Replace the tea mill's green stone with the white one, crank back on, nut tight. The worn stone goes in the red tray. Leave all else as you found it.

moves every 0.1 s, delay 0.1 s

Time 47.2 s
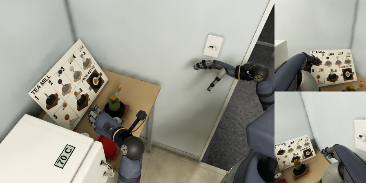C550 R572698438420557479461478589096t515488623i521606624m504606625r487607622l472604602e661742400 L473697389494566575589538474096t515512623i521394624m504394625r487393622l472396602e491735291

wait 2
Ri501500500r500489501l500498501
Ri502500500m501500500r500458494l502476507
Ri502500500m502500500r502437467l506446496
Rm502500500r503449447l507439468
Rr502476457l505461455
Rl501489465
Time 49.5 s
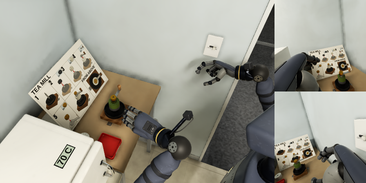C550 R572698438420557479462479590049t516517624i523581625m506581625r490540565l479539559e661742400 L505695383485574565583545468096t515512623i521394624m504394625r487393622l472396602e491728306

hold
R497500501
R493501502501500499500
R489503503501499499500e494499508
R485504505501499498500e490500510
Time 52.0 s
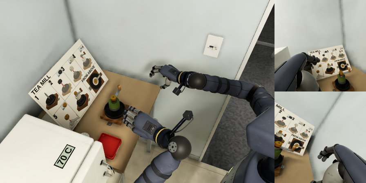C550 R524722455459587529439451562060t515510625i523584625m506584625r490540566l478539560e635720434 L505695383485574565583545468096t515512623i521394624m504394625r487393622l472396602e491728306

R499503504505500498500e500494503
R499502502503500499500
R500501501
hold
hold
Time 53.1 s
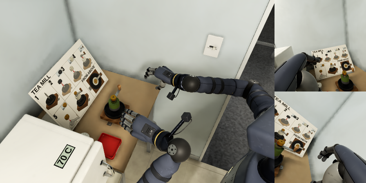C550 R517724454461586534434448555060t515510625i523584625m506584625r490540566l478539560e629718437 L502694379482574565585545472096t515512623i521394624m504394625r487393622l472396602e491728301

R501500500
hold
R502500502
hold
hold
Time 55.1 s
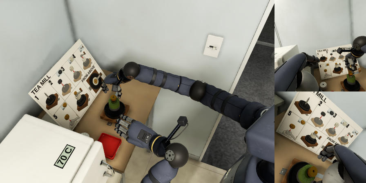C550 R470734446500600499414500551060t515510625i523584625m506584625r490540566l478539560e568709428 L499695375479574564586545476096t515512623i521394624m504394625r487393622l472396602e492728297

hold
R499501500
R500501500
hold
hold
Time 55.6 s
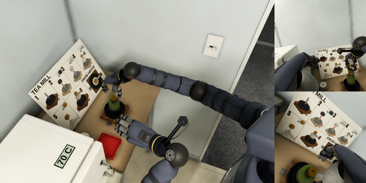C550 R470734446500600500414500552060t515510625i523584625m506584625r490540566l478539560e569709428 L499695375479574564586545476096t515512623i521394624m504394625r487393622l472396602e492728297

hold
R500508499t500504500i500496500m500496500
R501516499t500512500i500489500m500488500
R501519499t501516499i500493500m500493499r500500499l500500499
R501516500t500501500i500498500m500498500r500500499l501500500
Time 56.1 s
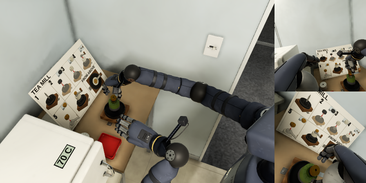C550 R471738445500600500414500552046t515517625i523577625m506577625r490540566l478539560e569711427 L499695375479574564586545476096t515512623i521394624m504394625r487393622l472396602e492728297

R500511500t500501500i500499500m500499500r501500500
R500506500t501522494i499486497m500487497r500500499l500500499
R495502502t500502500i500497500m500497500r500500501l500501500
R492500506t501513497i500493499m500493499r499500499l500500499
R493499512t500494501i501505501m500504502r500500501l500500501
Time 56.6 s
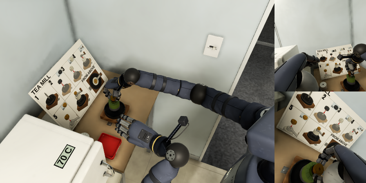C550 R470742446500600500414500552031t515523624i523569625m506570624r490540566l479539559e569713426 L499694375479574564586545476096t515512623i521394624m504394625r487393622l472396602e492728297

R496501515t499498500
R493501517t498501500
R488502514t498505499
R484500506501500500500t500509500
R483500497t502510500
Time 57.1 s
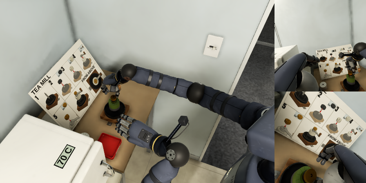C550 R466743453500600499414500552043t511514624i524572625m506572625r490540566l478539560e565709425 L499694375479574564586545476096t515512623i521394624m504394625r487393622l472396602e492728297

R485499489t505510500
R489499483t509509500
R496499480t512505500
R503499478t514498501
R512501485t511490502e513508508
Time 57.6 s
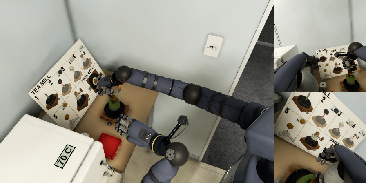C550 R462742448500600500414500551022t513535622i524572625m506572625r490540566l478539560e561707422 L499695375479574564586545476096t515512623i521394624m504394625r487393622l472396602e492728297

R518501496t506487502
R517499507t498492501
R512500512t494494501
R505500516t491498500
R499501518t490501500
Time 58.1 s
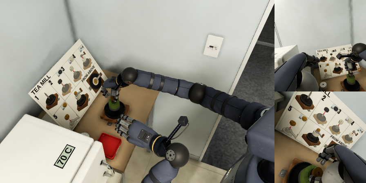C550 R468742447500600500414500551041t522517625i524572625m506572625r490540566l478539560e567711426 L499694375479574564586545476096t515512623i521394624m504394625r487393622l472396602e492728296

R492501516t490506499
R486501510t494510499
R483500501t498511499
R484499492t502508499
R489498485t505506500
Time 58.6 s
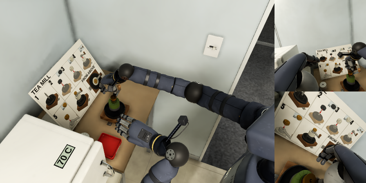C550 R464743453500600500414500552037t507521624i524572625m506572625r490540566l478539560e563707424 L499695375479574564586545476096t515512623i521394624m504394625r487393622l472396602e492728297

R494498481t509504501
R502499480t511498502
R509500482t511491502
R516502492t508485503
R519502502t503484502
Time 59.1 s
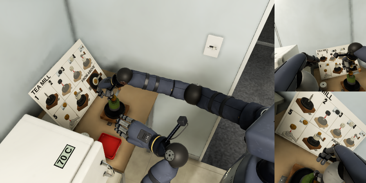C550 R463742445500600500414500551026t519532623i524572625m506572625r490540566l478539560e562708423 L498695375479574564586545476096t515512623i521394624m504394625r487393622l472396602e492728297

R516501512t499487502
R510501516t495491501
R502501518t492495500 L500500501
R495501517t491501500
R487500511t492506499
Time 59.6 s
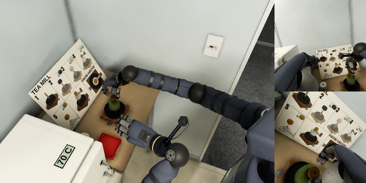C550 R468742450500600500414500552047t519510625i524572625m506572625r490540566l478539560e567710426 L499694375479574564586545476096t515512623i521394624m504394625r487393622l472396602e492728297

R483500504t495510499
R483499495t499513499 L499500499
R486499487t504513499
R492498481t508511500 L499500498
R498499478t513507501
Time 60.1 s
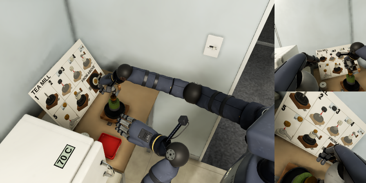C550 R463742451500600501414500552034t503523622i524572625m506572625r490540566l478539560e561706422 L499694375479574564586545476096t515512623i521394624m504394625r487393622l472396602e492728297

R505499479t516499502
R512501485t515490503
R517502497t509485503
R517501508t503485503
R510500508t499491501
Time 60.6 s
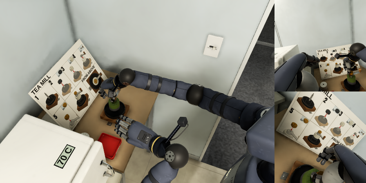C550 R466742445500600501414499551032t523525624i524572625m506572625r490540566l478539560e565710424 L499694374479574564586545476096t515512623i521394624m504394625r487393622l472396602e492728296

R505501505t494493501 L500500502
Rt493497500 L500500501
Rt492501500
R499499500t494502500 L500500499
Rt494504500 L500500499
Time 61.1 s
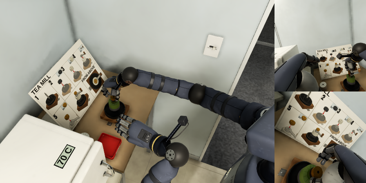C550 R468742447500600500414500552041t517516625i524572625m506572625r490540566l478539560e568711426 L499695375479574564586545476096t515512623i521394624m504394625r487393622l472396602e492728297

R500500503t496505499
R501500509t497506499e501495504
R499500514t497507499
R494500515t498509499
R489501510t500510499
